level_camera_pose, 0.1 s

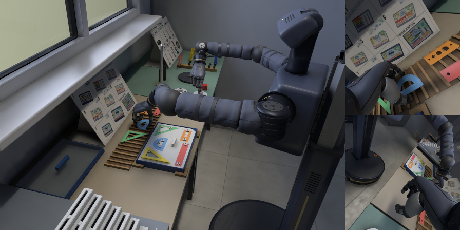R 169 704 1433, 0 100 0, -16 0 -99, 22, tips 15 21 124, 15 72 126, 6 43 74, -10 40 66, -22 39 60. L -123 790 1226, -1 100 0, 97 1 -25, 44, tips 15 -6 125, 15 -87 125, 6 -44 74, -10 -40 66, -21 -39 60. Base. Camera 816, 2 52 85, 100 -3 0
R542676608500600500484500401022t500500500i500500500m500500500r500500500l500500500 L469698557499600500597501475044t500500500i500500500m500500500r500500500l500500500 B500500500

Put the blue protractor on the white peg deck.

Ri500499500r500501499l500500499 L469699557499600500597501475044t500499500
